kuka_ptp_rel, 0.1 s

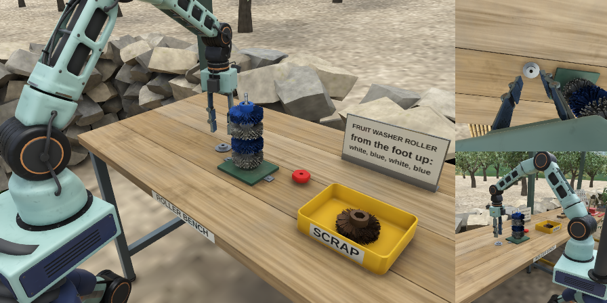R joints 12 34 9 89 -6 58 -12, 564 -57 83, -1 0 -100, 17 -98 0, 46. Torso joints 249. Base. Camera -227 -634 523, 72 51 -48, 55 -83 -5

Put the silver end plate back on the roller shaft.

PTP_REL {A1 0.00, A2 0.17, A3 -0.01, A4 -0.10, A5 -0.01, A6 -0.06, A7 -0.01}
